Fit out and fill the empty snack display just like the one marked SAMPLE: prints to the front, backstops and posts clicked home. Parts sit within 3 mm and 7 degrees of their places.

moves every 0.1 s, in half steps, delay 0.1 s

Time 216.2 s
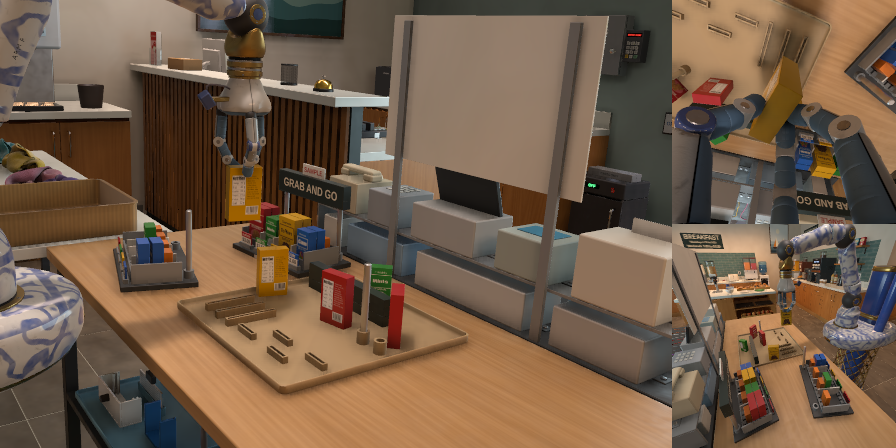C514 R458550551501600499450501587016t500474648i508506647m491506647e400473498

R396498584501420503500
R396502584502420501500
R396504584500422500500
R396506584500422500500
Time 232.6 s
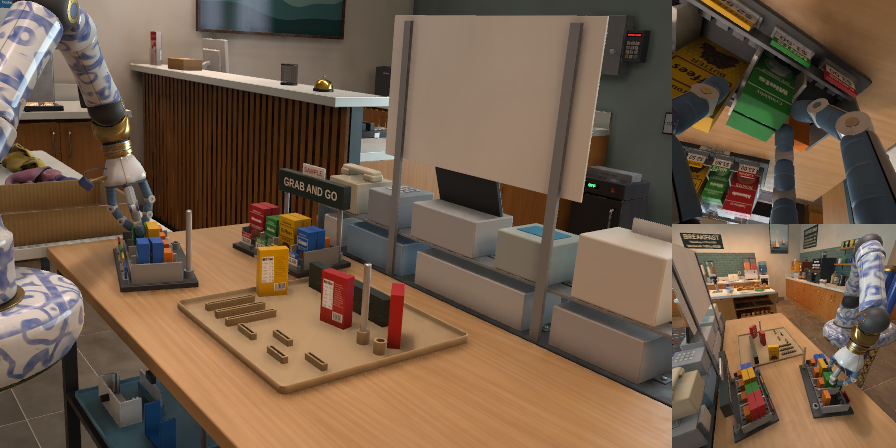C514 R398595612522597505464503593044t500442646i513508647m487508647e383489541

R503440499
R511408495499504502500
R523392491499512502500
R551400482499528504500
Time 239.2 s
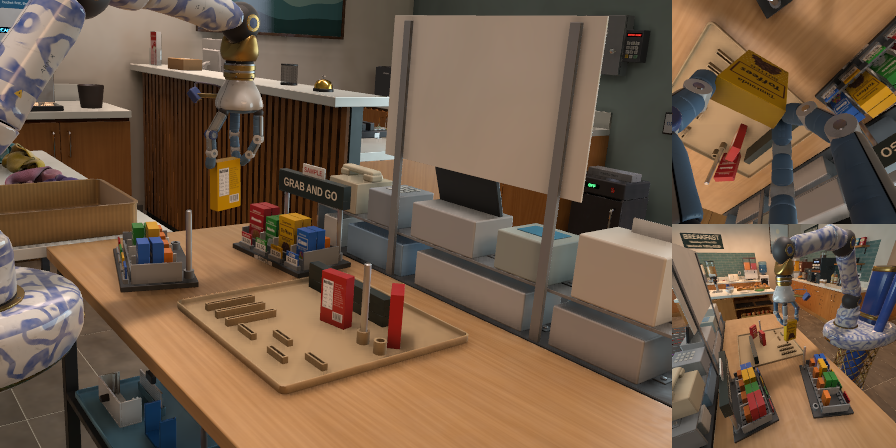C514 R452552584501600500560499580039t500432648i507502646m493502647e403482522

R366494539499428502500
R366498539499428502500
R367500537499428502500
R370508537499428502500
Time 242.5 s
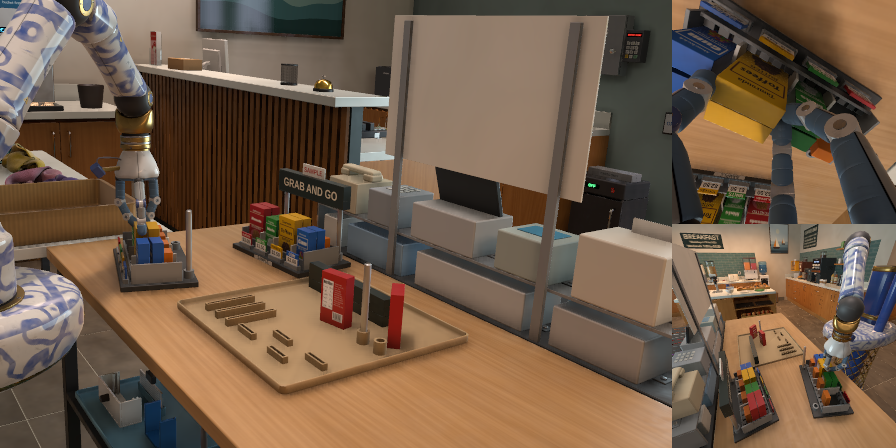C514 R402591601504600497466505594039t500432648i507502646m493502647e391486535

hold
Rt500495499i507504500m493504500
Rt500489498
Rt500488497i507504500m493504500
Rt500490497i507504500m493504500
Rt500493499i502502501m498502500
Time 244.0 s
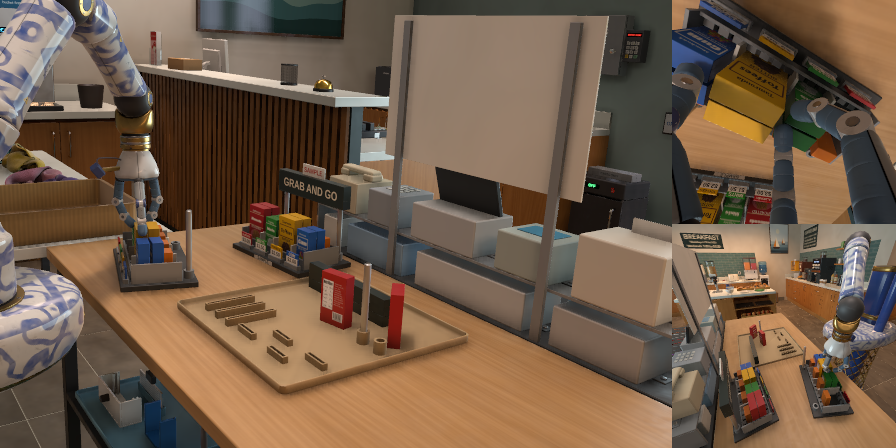C514 R402591601504600497466505594057t500421647i513508647m487507646e391486535

R525418485500498500500
R548414472500494500500
R578436457500490500500
R598466446501486503500
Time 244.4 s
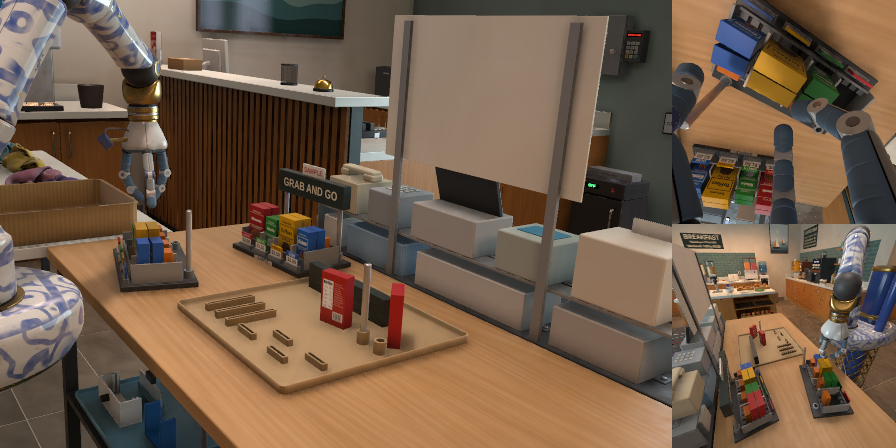C514 R409574597505600498463504593057t500422647i513508647m487507646e391481527

R610486440501484503500
R612496436500484500500
R612500436500484500500
R611500438500484500500
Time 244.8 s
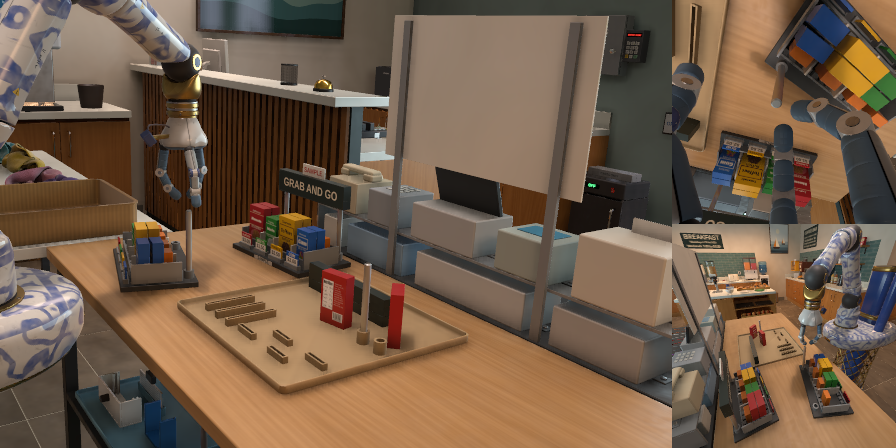C514 R429572585504600498454503589057t500422647i513508647m487507646e397478518

R611500438502484501500
R612500436502484501500
R612502436500484500500
R609504437499484502500
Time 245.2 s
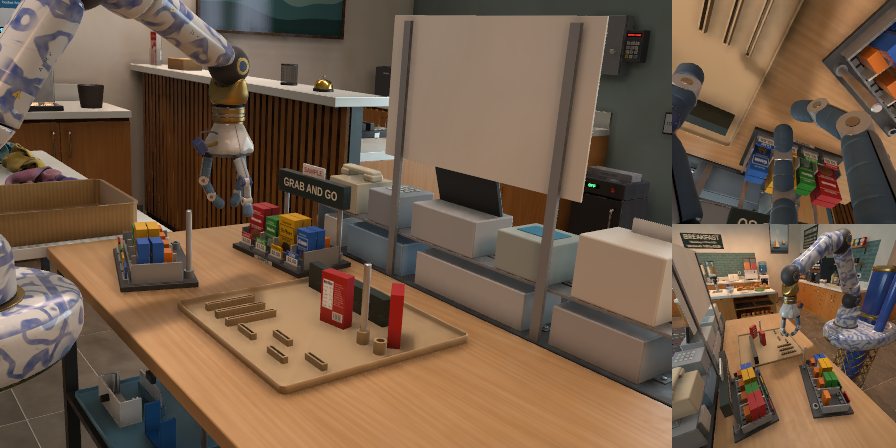C514 R455572570502600500442502582057t500422647i513508647m487507646e406479513

R608506438500486500500
R611510438500486500500
R611516438500484500500
R608524438502484501500
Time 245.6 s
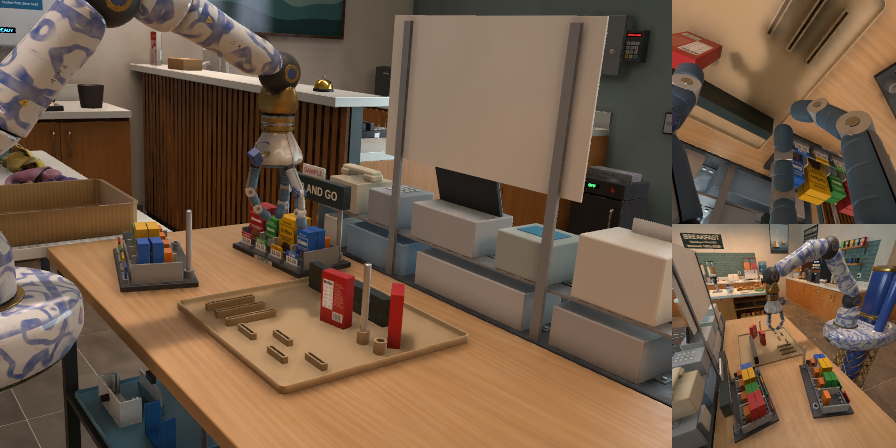C514 R478573557501600499433501575057t500422647i513508647m487507646e417485510

R597536443502486501500
R586548450500488500500
R556552468
R524548487499498497500
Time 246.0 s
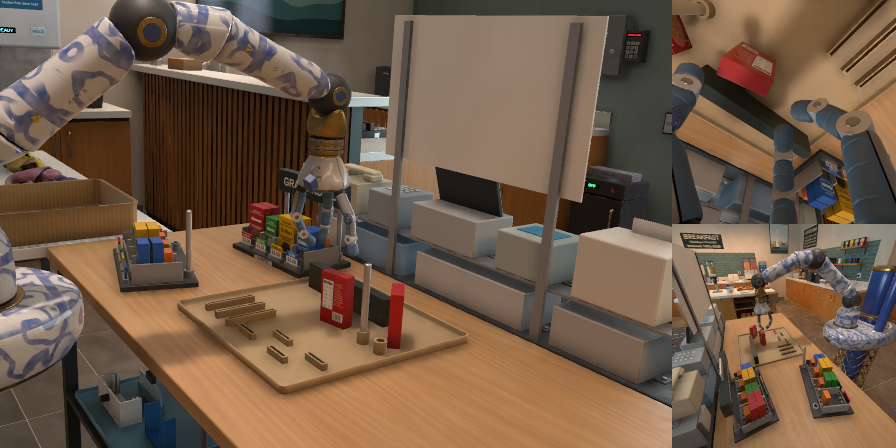C514 R496580547499600500427499568057t500422647i513508647m487507646e431495507

R505528496
R500510500
R500500500501500498500
R499500502
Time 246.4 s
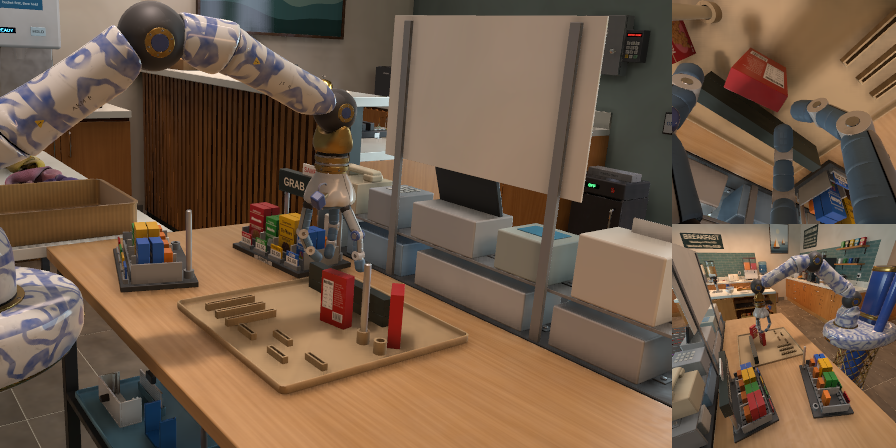C514 R500586545500600500426500567057t500422647i513508647m487507646e434499506

hold
hold
hold
R500516500
R500532500
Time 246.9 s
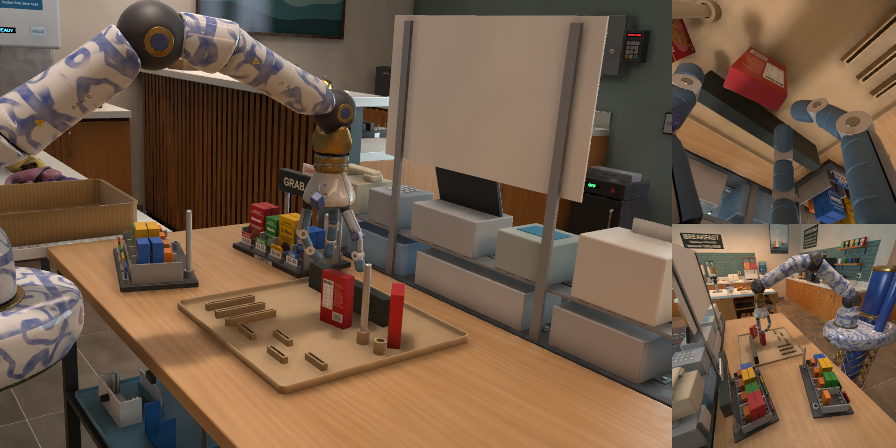C514 R500587545500600500426500567057t500422647i513508647m487507646e434498506

R500534500
R500522500
R500512500
hold
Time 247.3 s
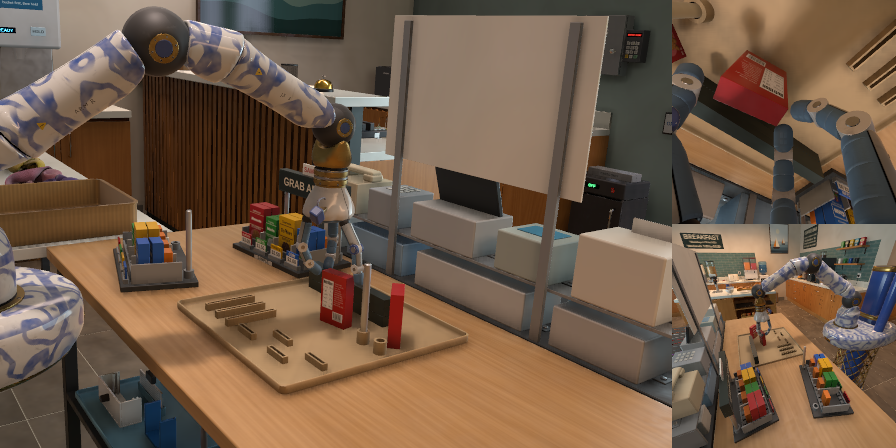C514 R500593545500600500426500567057t500422647i513508647m487507646e435501507

hold
hold
Rt500512500i494496500m507497500
hold
Rt500512500
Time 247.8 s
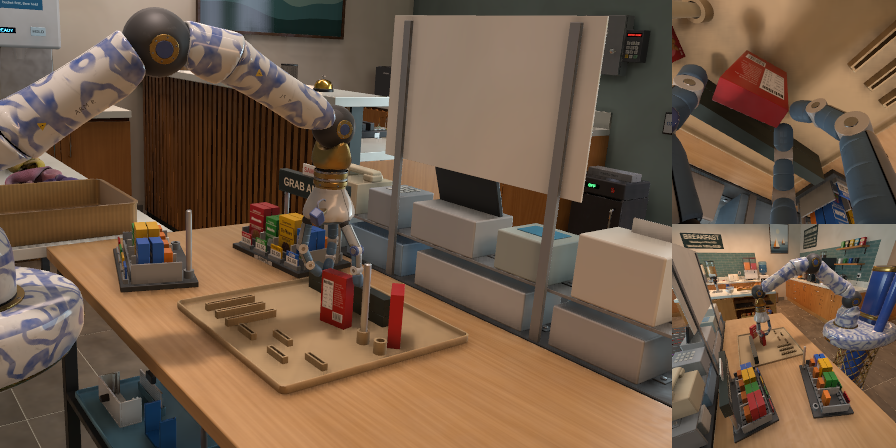C514 R500593545500600500426500567049t500428647i511506647m489506647e435501507

Rt500508500
Rt500510499i497498499
Rt500511500i496497499m502497500
Rt500510500i494495498m502495500
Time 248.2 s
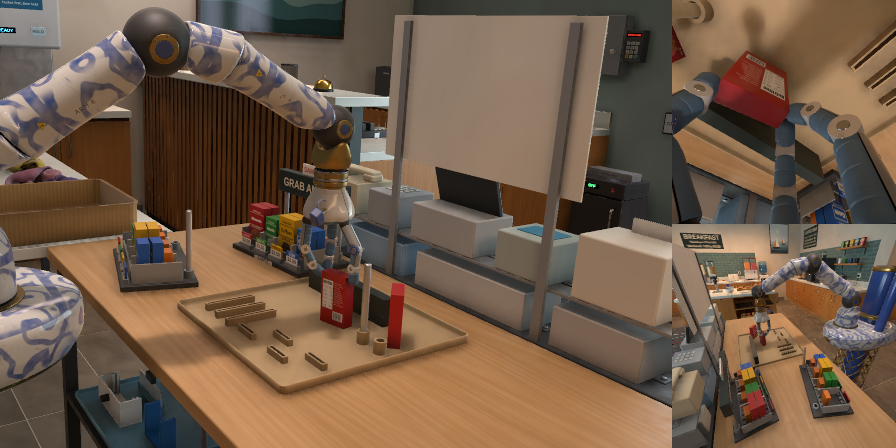C514 R500593545500600500426500567040t500436646i508506647m492506647e435501507

Ri494493496m503493498
R500500500t500507502i493490495m504490497
Rt500506503i494489494m505489495
hold
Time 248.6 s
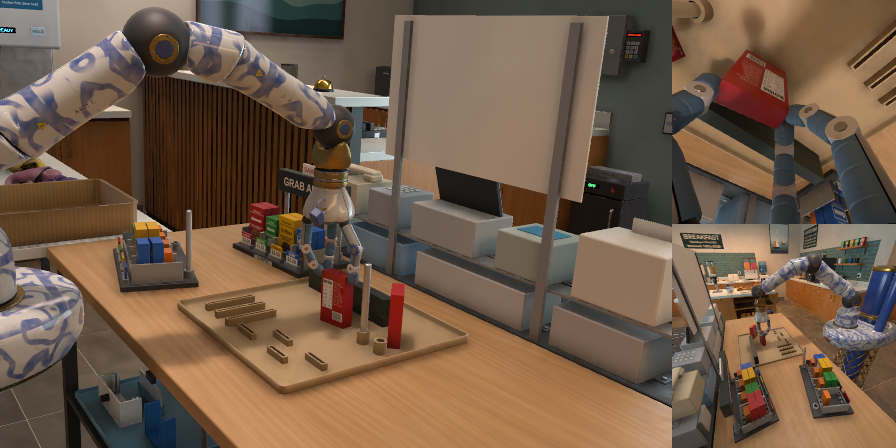C514 R500593545500600500426500567039t500436646i507506647m492505648e435501507

hold
R499470502
R496438502500504500500
R487406508500514500500
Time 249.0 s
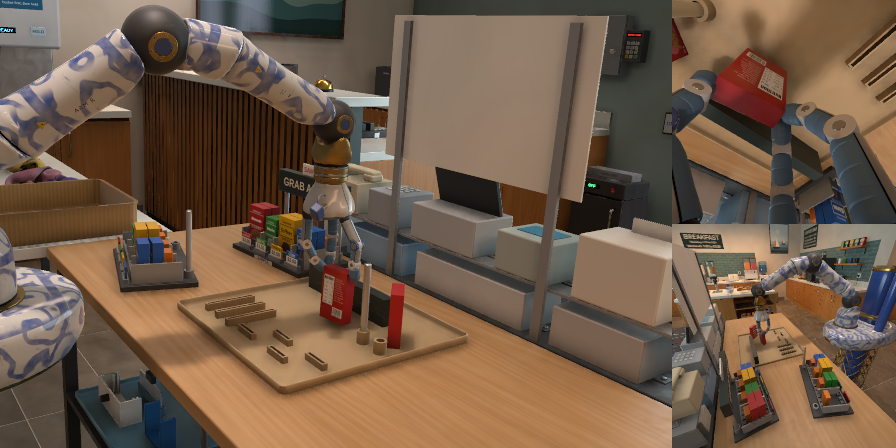C514 R500589546500600500426500567039t500433647i506502646m492502647e435500507

R475390519499528502500
R458388532499546502500
R440396544499562502500
R425414553499578502500
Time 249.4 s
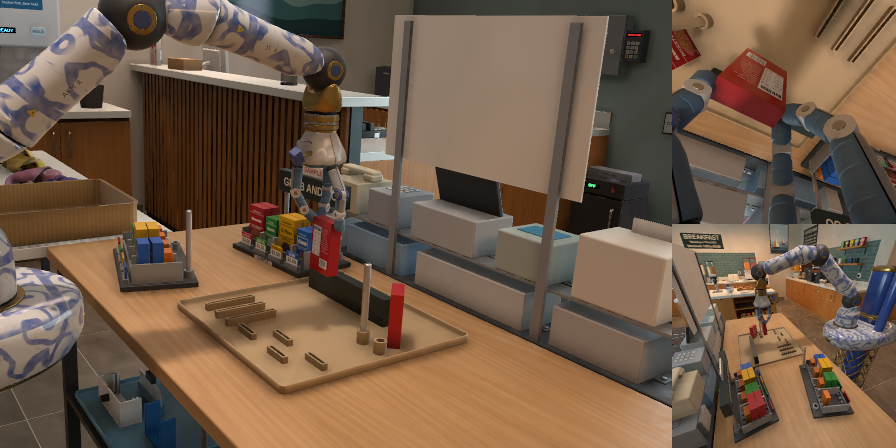C514 R494570549500600500441500581039t500433647i506502646m492502647e427492507

R416434559501586503500
R414450562501590503500
R412462561499592502500
R412474561499592502500
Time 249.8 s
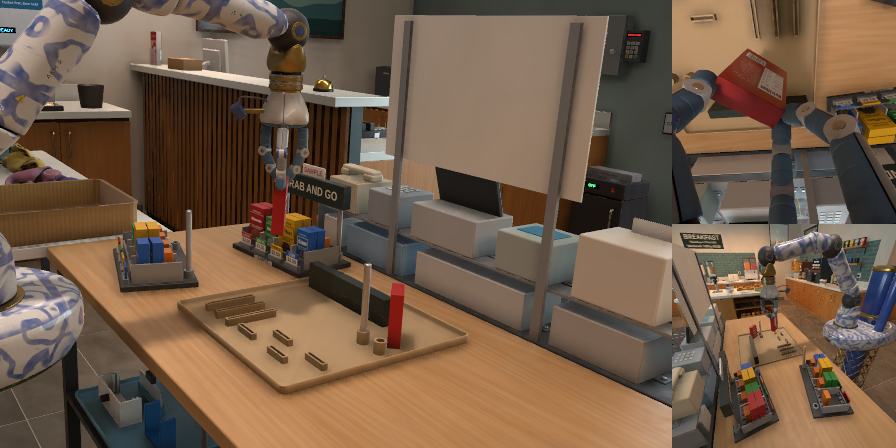C514 R475554562500600501506499600039t500433647i506502646m492502647e414483512

R412482561502590501500
R414486562502590501500
R415490560502592501500
R413496559501590503500
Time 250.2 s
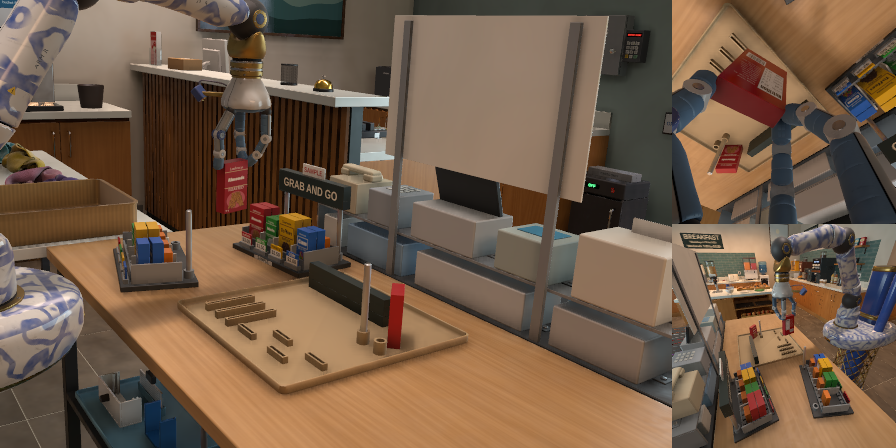C514 R457551575501600501566499575039t500433647i506502646m492502647e403479516

R413498559500590500500
R413502559500592500500
R413504559500590500500
R413504559502590501500
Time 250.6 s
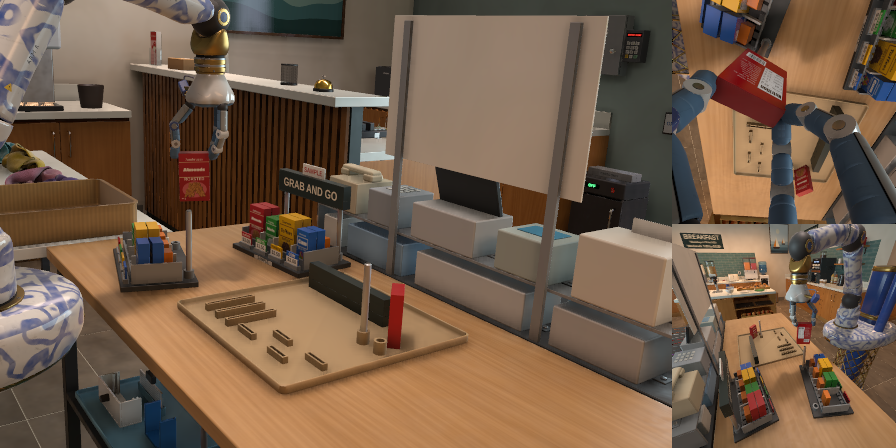C514 R441551586502600501596498526039t500433647i506502646m492502647e394478520

R415506560502590501500
R413512559500592500500
R413516559501592498500
R412522561501592498500
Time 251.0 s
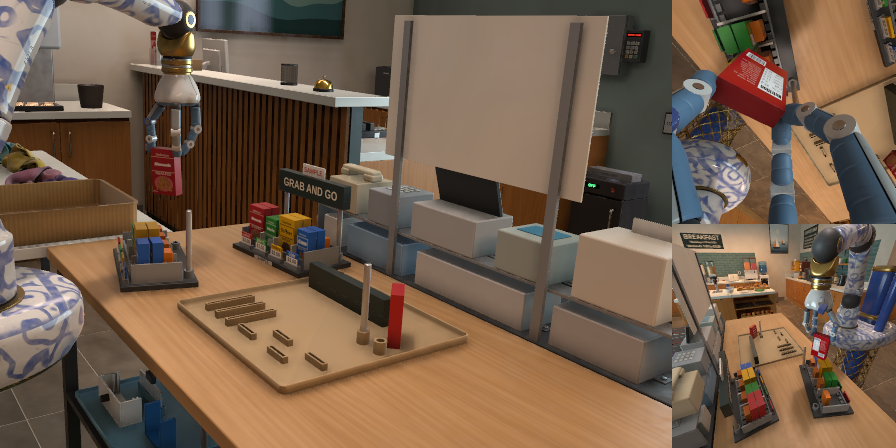C514 R423552599502600500592498461039t500433647i506502646m492502647e387479527

R413530559501590498500
R422552553500582500500
R437570542500566500500
R464574524502540501500
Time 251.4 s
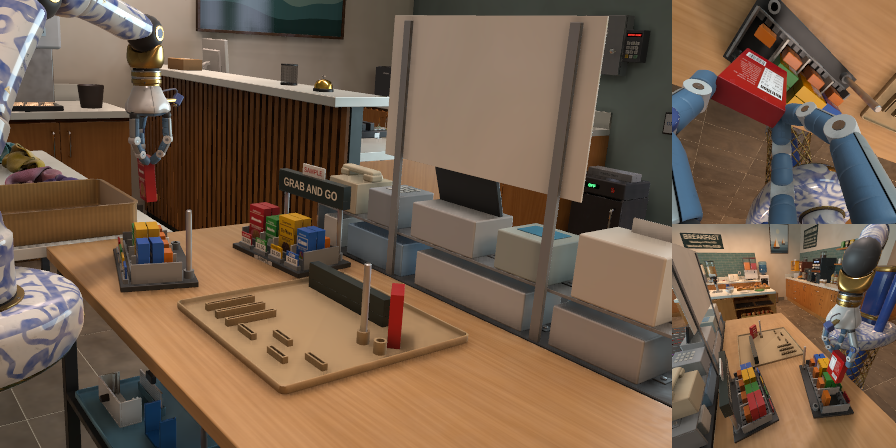C514 R403562612503600498545497411039t500433647i506502646m492502647e379485536

R487568508503514499500
R500560500
R501550498
R501528498500500500500
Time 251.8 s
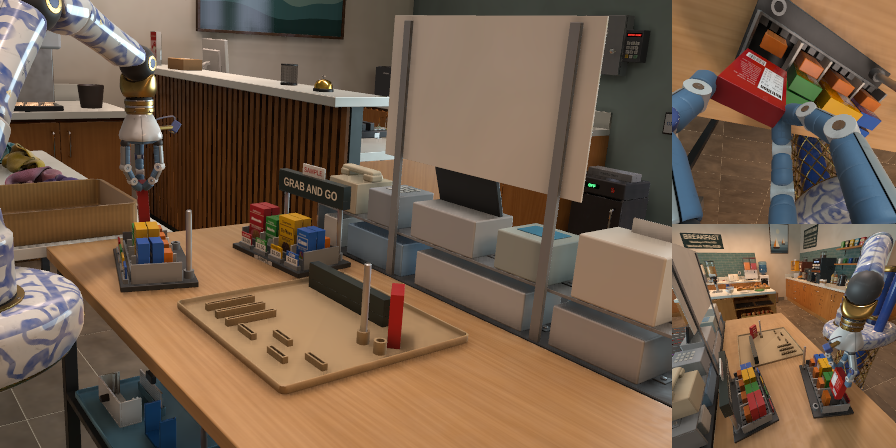C514 R400576615503600499535498406039t500433647i506502646m492502647e376489542

R501508498
hold
hold
R506508499503498507500
R511520498504496512500
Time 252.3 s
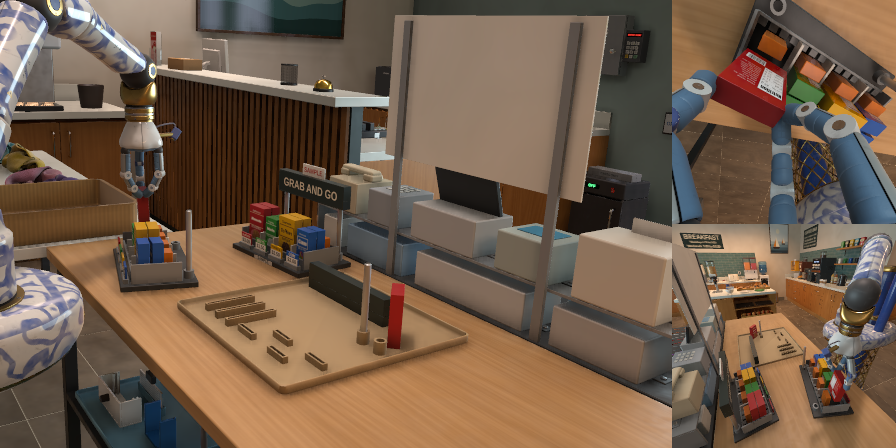C514 R401578615503600499535498406039t500433647i506502646m492502647e376490542

R516532499505496511500
R510540500
R506538502
R506534502
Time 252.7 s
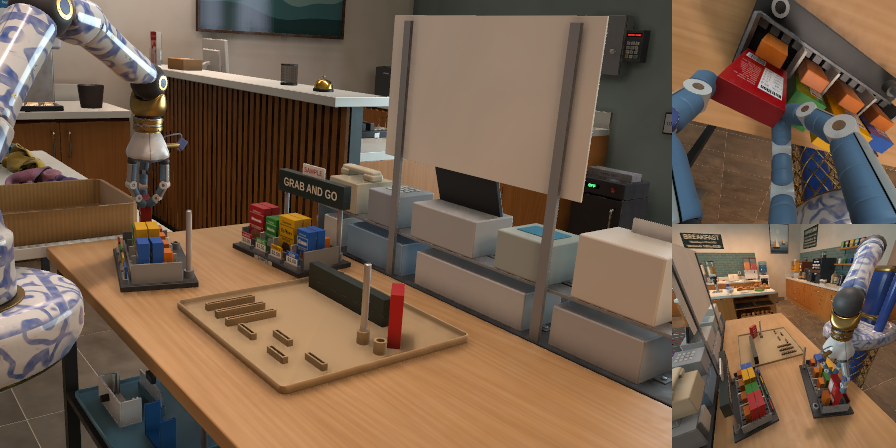C514 R403584615497600501537502407039t500433647i506502646m492502647e380491544

R506528502
R503522499
hold
R500502500
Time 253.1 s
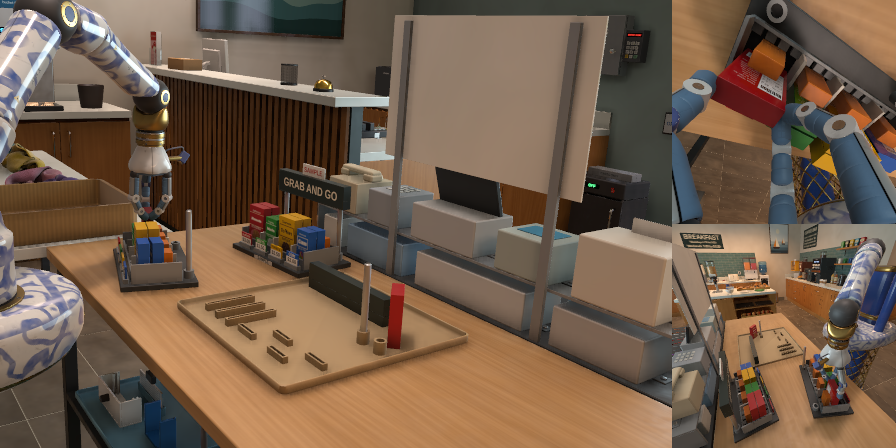C514 R403591615497600501537502407039t500433647i506502646m492502647e381494546

hold
hold
Rt500493500i507504500m494503500
Rt500492500m493504500
Rt500491499i507504500m493504500
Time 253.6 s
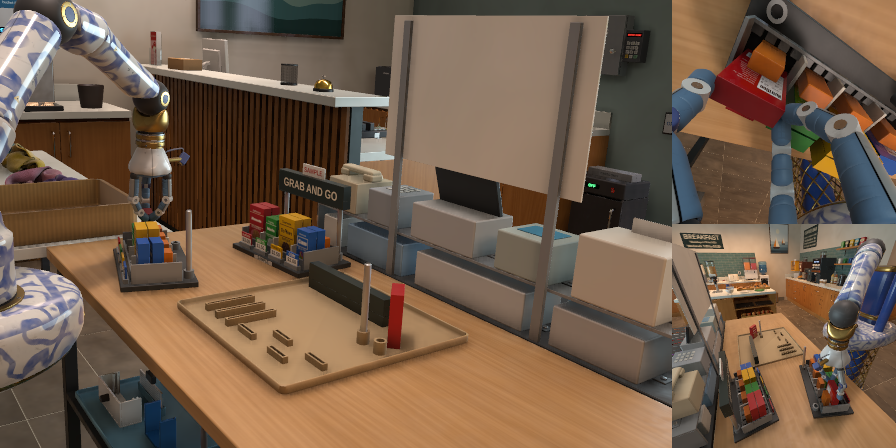C514 R403591615497600501537503407043t500429648i508503645m491502646e381494546

Rt500491498i505503500
Rt500492498i501501501m501501500
Rt500497499i499501501m502501500
Rt500502500
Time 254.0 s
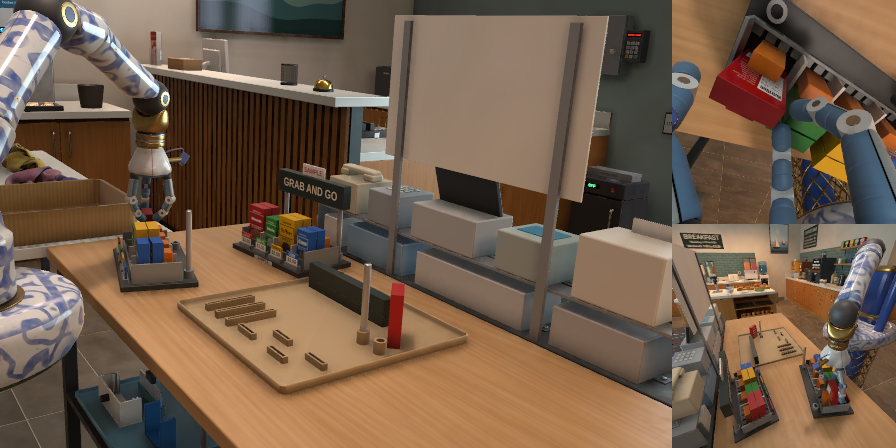C514 R403591615497600501537502407059t500418646i514506646m486506647e381494546

hold
Rt500502501
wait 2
R501470498t500501500
R507438493
R531414476500504500500
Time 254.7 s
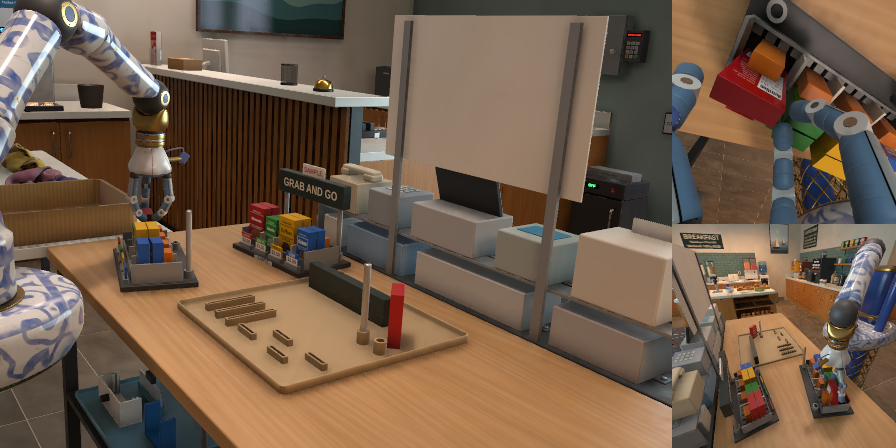C514 R403591615497600501537502407055t500421647i512507647m488506647e381493545

R557412457498506499500m501501500
R579424438498508499500
R592442427499510497500
R599458420501512498500
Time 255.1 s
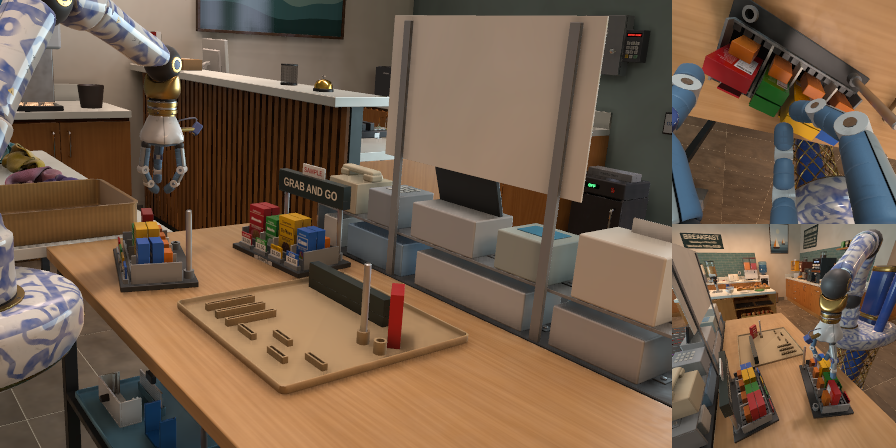C514 R414572606498600502533502406055t500422646i512507647m488507647e383485536

R600470418500512500500
R604478416498512499500
R604484416498512496500
R605486415499512497500
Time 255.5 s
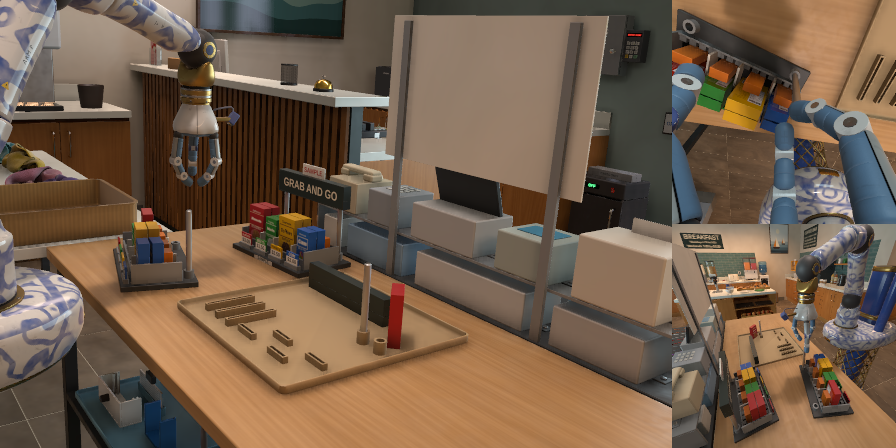C514 R435565589498600503525503403054t500422646i512507647m488507647e389480526

R605490415499512497500
R607496416499512497500
R604498416499512497500
R604500416499512497500
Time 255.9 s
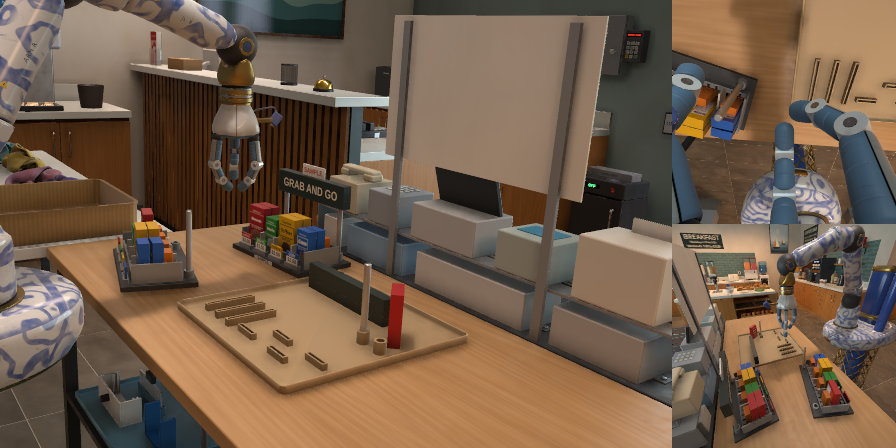C514 R457563571500600503516503401054t500422646i512507647m488507647e396479521

R605500415499512497500
R605504415499512497500
R604506416499512497500
R603508418498512496500
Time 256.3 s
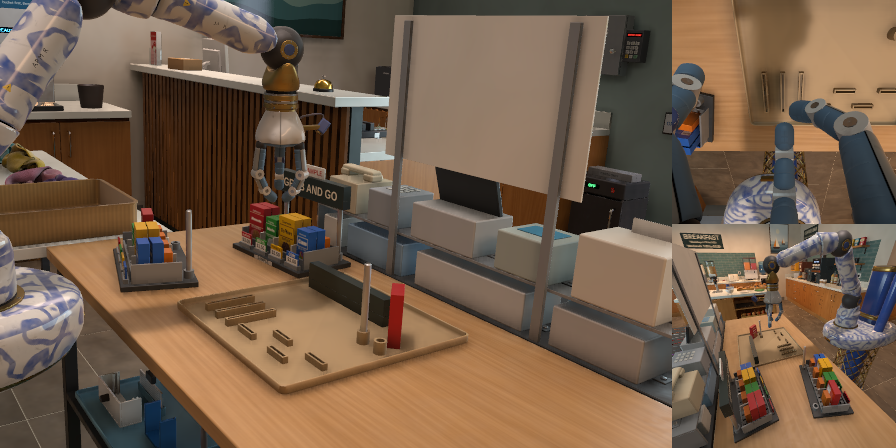C514 R480563553501600503508503400054t500422646i512507647m488507647e407483519

R606512417499512497500
R606518417501512496500
R603524418501512496500
R603530421499512497500
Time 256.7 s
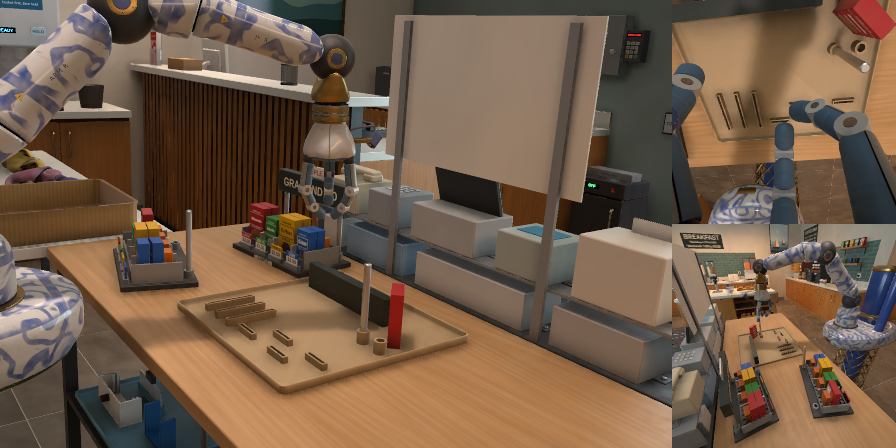C514 R502566536503600502499502400054t500422646i512507647m488507647e422491516

R600542426499510497500
R590560436501508496500
R575572447501508496500
R550572469
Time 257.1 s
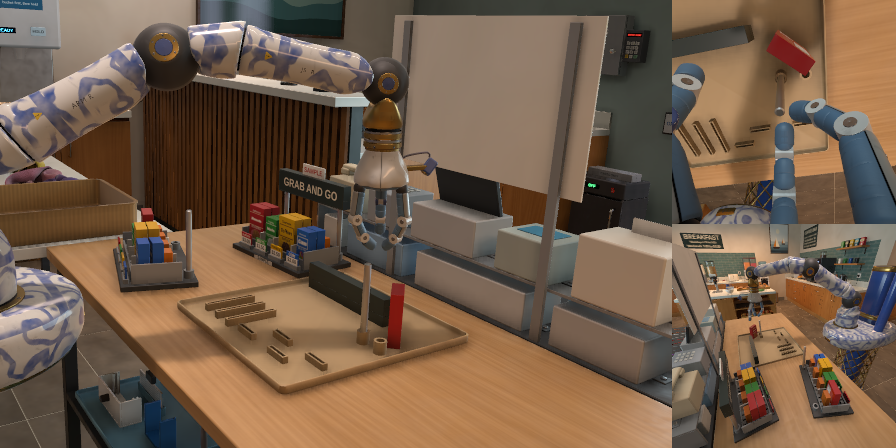C514 R522574520504600501491502400054t500422646i512507647m488507647e439508510

R525560488
R506532499
R502510501
hold
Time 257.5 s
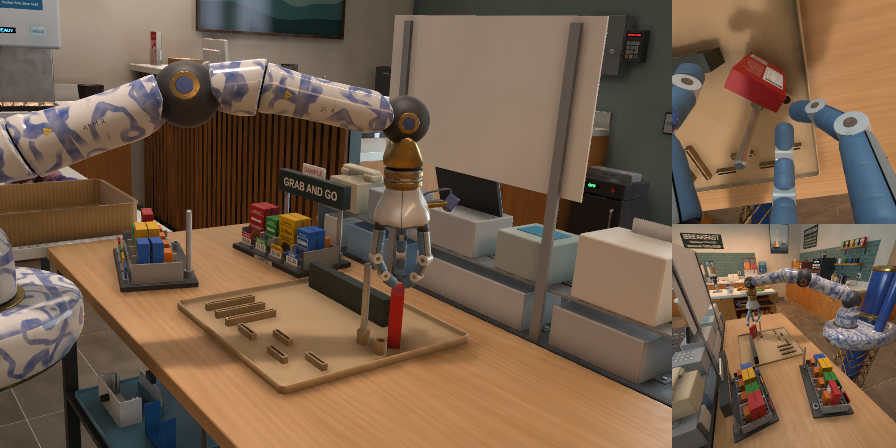C514 R529586515505600501489502401054t500422646i512507647m488507647e446518507

hold
Ri501501500m498501500
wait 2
Rm499500500
hold
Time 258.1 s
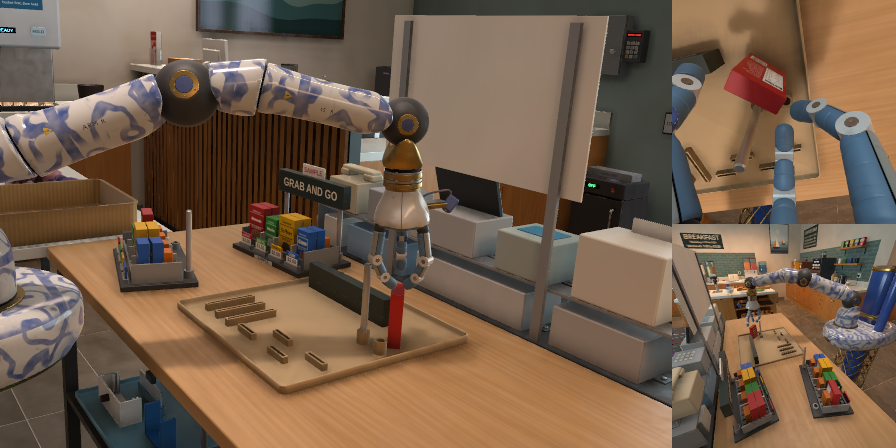C514 R529586515506600501489502401057t500422646i513508647m487508647e446518507

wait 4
R496518499500502500500
R494534498
R496536499
R497526501
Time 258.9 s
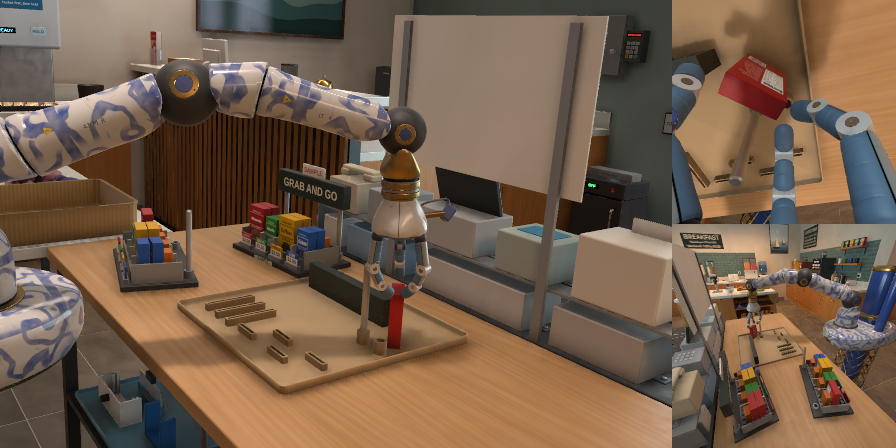C514 R529591515505600501488502401057t500422646i513508647m487508647e445518508

hold
R500504500
R500500500
hold
Rt500510501i494496500m506496500
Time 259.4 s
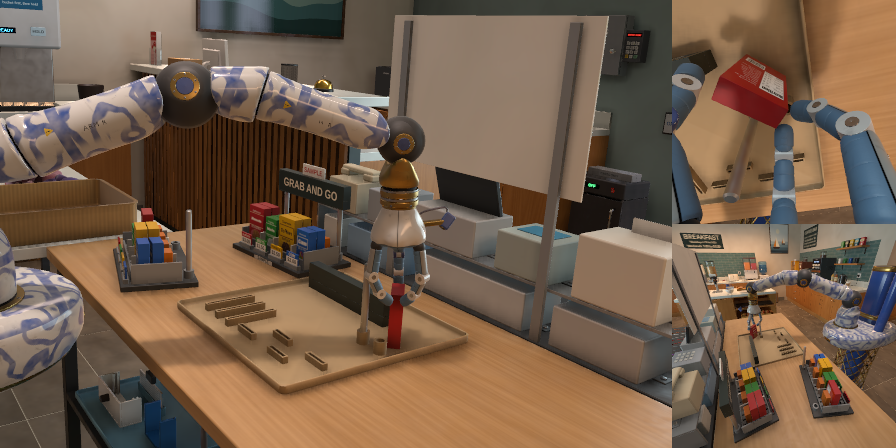C514 R529593515505600501488502401057t500422646i513508647m487508647e445519508

Rt500513501
Rt500513500m506497500
Rt500508499
Rt500509499i497498499m503498499
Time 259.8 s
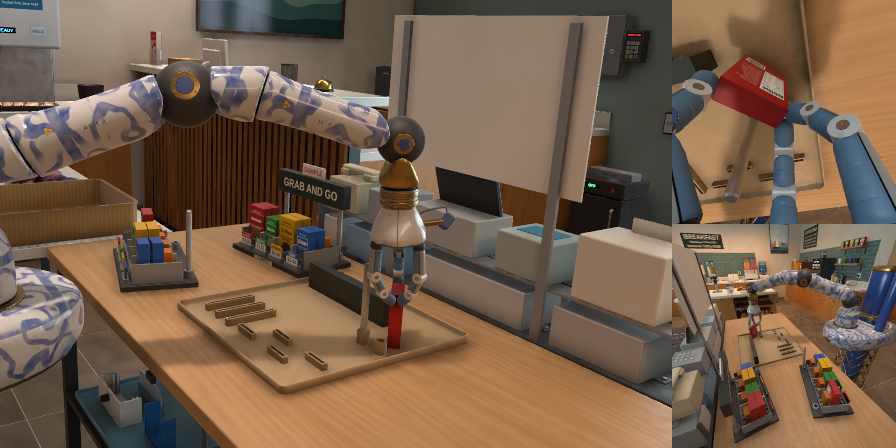C514 R529593515505600501488502401042t500433647i509505647m491505647e445519508

Rt500509499i496497498m504496498
Rt500509500i495495497m505494497
Ri494493496m506492496
Rt500507502i494491495m506491495
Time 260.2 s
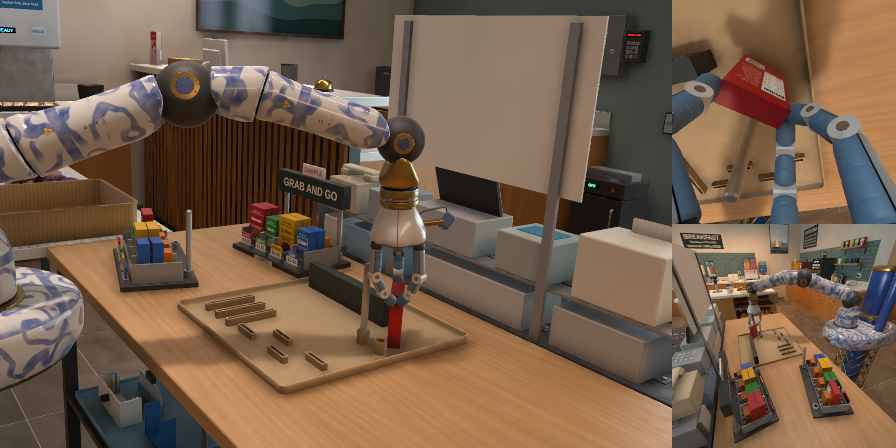C514 R529593515505600501488502401040t500437646i508506648m492506648e445519508

Rt500506503i493489494m507489494
hold
hold
hold
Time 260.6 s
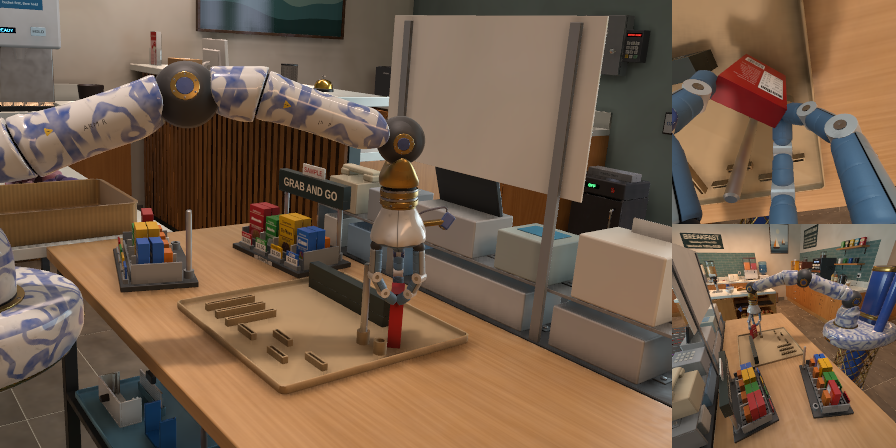C514 R529593515505600501488502401039t500433647i507502646m493502646e445519508

R500470500
R500438500
R498410506
R492398519
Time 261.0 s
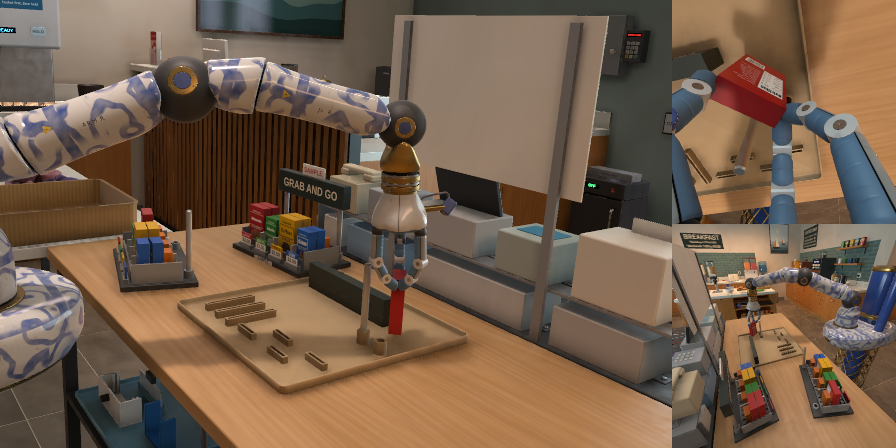C514 R529585516506600501488502401039t500432647i507502646m493502646e445517508

R471404546499496502500
R449418574499494502500
R430434595500492500500
R419450600500492500500
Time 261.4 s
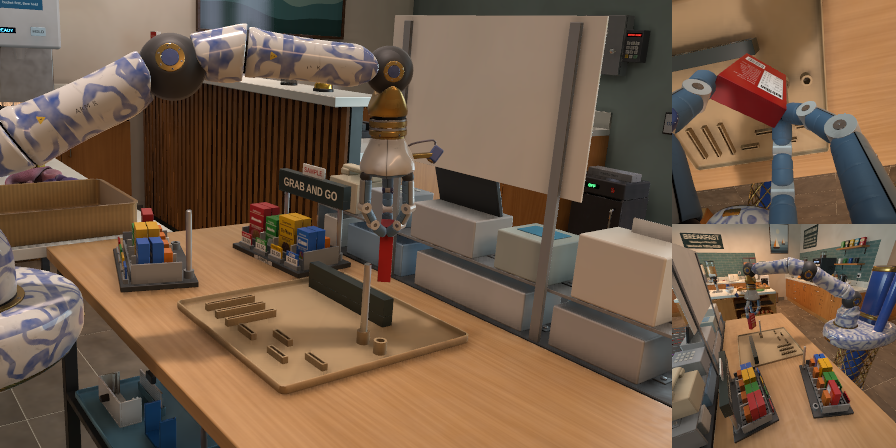C514 R521566527506600501491502400039t500432647i507502646m493502646e440509511

R408460594499490502500
R398466588499490502500
R393472581499490502500
R389474576501490503500
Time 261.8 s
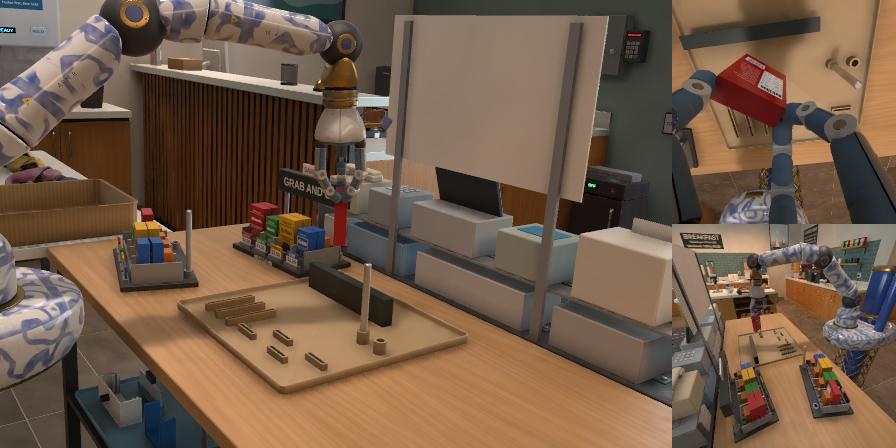C514 R501558546506600501498501400039t500432647i507502646m493502646e423494520

R388478574501488503500
R385478571499488502500
R382478572499488502500
R382478572499488502500
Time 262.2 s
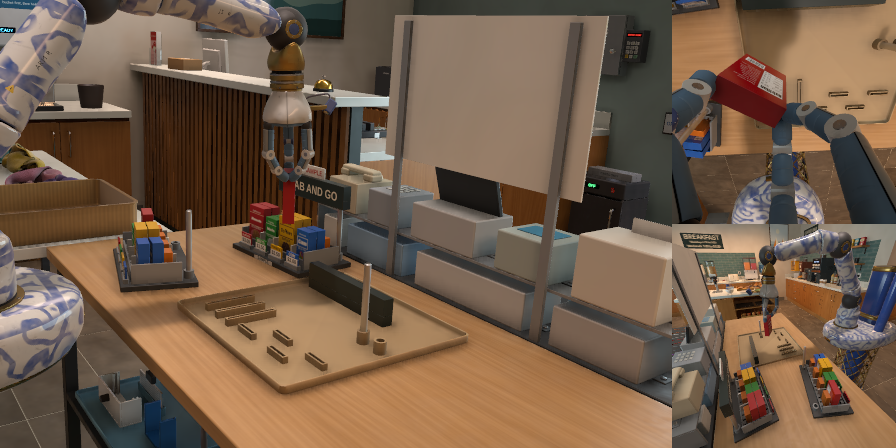C514 R477554562506600501507501400039t500432647i507502646m493502646e406484522

R385480571501490503500
R385480571501490503500
R383480570499488502500
R383480570499488502500
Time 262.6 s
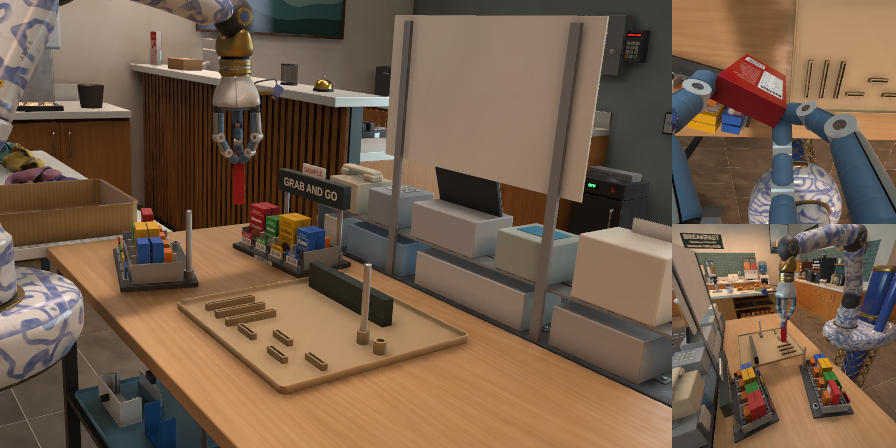C514 R453550577505600502515501401039t500432647i507502646m493502646e393478521

R383482570499488502500
R385482571501488503500
R383482570501488503500
R382484572499488502500
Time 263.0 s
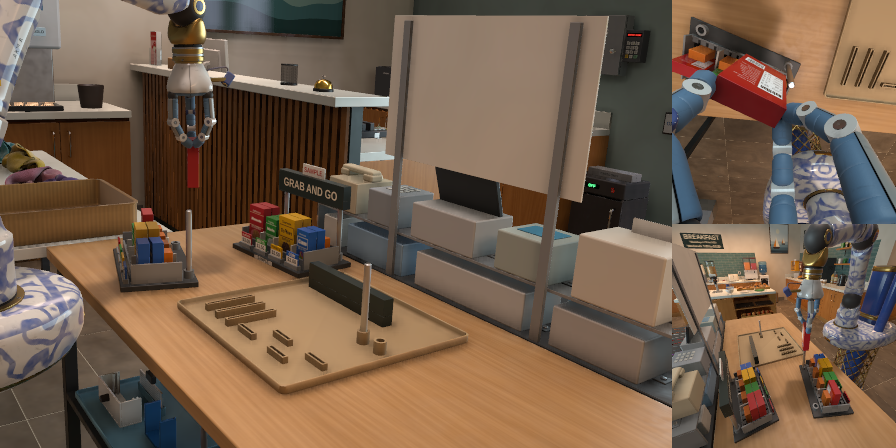C514 R428546592505600501524500403039t500432647i507502646m493502646e384477523

R383498570499488502500
R387522568500488500500
R404560558502490501500
R426590544502494501500
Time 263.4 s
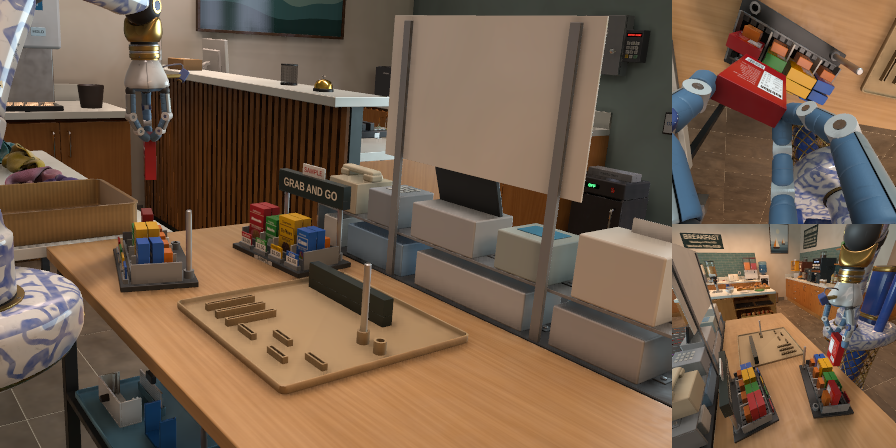C514 R407547605505600501531499405039t500432647i507502646m493502646e377479529

R453612529502496501500
R474618516
R491600506
R498570499
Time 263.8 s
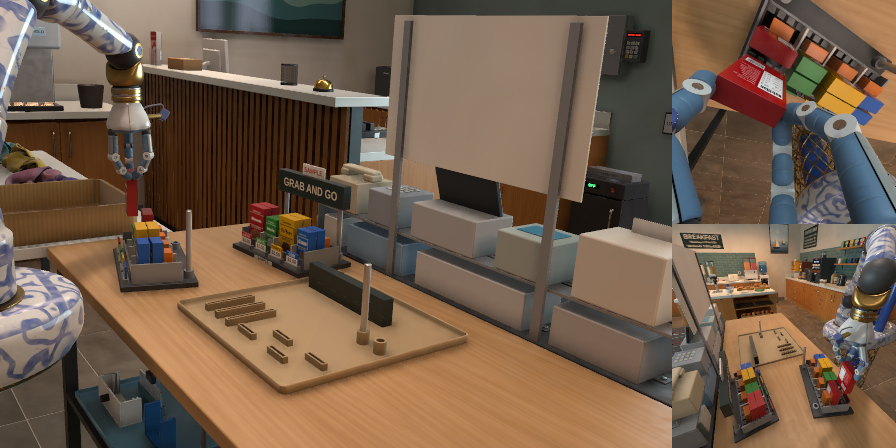C514 R395571613504600501534499406039t500432647i507502646m493502646e374484537

R502536497
hold
R501500498500500500500
hold
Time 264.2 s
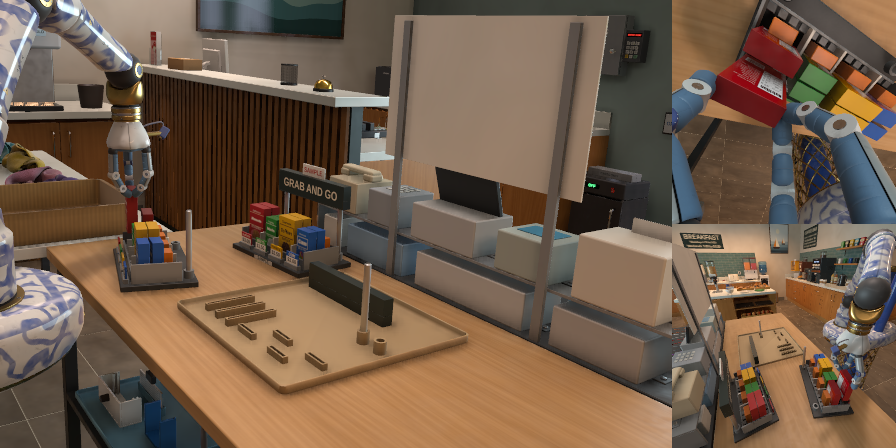C514 R395578613504600501534500406039t500432647i507502646m493502646e374486539

R503502499
R507512500503500502500
R513524499505500503500
R513532499
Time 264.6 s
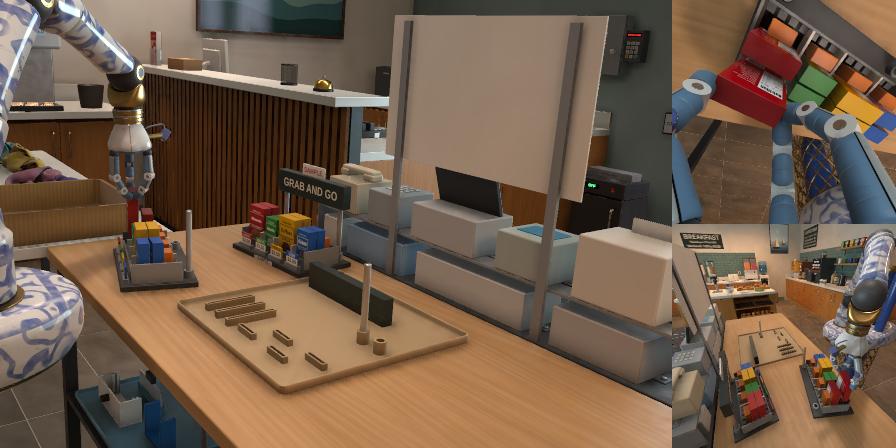C514 R395579613504600502534501406039t500432647i507502646m493502646e374487539

R511536502
R506536502502500501500
R504530501
R501524498
